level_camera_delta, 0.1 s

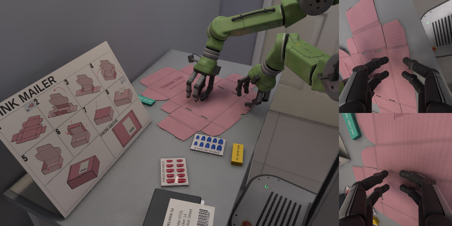R 101 591 890, -31 89 -33, 60 45 66, 23, tips 18 -23 147, 18 16 145, -18 17 144, -18 -23 147. L 283 572 857, -23 91 34, 50 41 -76, 30, tips 19 23 146, 18 -23 147, -18 -23 147, -18 23 147. Base. Camera 612, 0 60 80, 100 0 0

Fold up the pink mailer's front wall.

R508506515500500500508t500499501i500509502m500508503r500500500 L500500501500500499501t500501501i500500500m500500500r500500500 B500500500
